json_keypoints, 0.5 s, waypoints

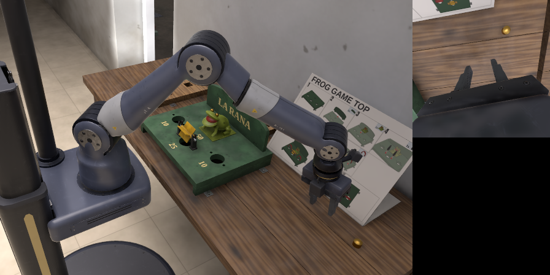R 489 -431 115, 19 -5 -98, 15 -99 7, 46. Base. Camera -184 -812 832, 47 65 -60, 83 -55 7
{"arm": {"points": [466.1, -425.6, 232.6, 483.8, -398.7, 112.4, 493.6, -463.5, 117.3]}, "base": [0.0, 0.0, 0.000]}

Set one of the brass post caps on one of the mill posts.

{"arm": {"points": [541.6, -514.0, 181.5, 580.3, -490.6, 65.6, 563.2, -554.0, 65.7]}, "base": [0.1, -0.2, 0.000]}
